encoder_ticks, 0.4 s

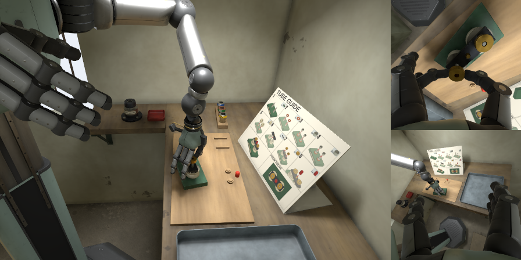R joints 95 58 -55 137 -64 11 -138, 439 -46 572, 35 71 -61, 82 -55 -17, 126, tips 0 -75 145, 23 74 147, 0 74 147, -23 74 147. L joints 78 71 -113 115 -60 -17 33, 374 367 98, 0 -1 -100, 13 99 -1, 24, tips 0 23 128, 23 -78 145, 0 -18 130, -23 -77 145. Torso joints 924. Base. Camera 707 -227 695, -40 73 -56, 87 49 3
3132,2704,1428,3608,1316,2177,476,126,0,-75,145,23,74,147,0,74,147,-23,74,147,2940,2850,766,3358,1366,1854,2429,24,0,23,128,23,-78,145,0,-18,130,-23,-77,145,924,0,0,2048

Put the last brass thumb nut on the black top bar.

3132,2704,1428,3608,1316,2177,475,126,0,-75,145,23,74,147,0,74,147,-23,74,147,2923,2851,763,3350,1397,1840,2412,9,0,19,127,23,-78,145,0,-11,127,-23,-77,145,924,0,0,2048
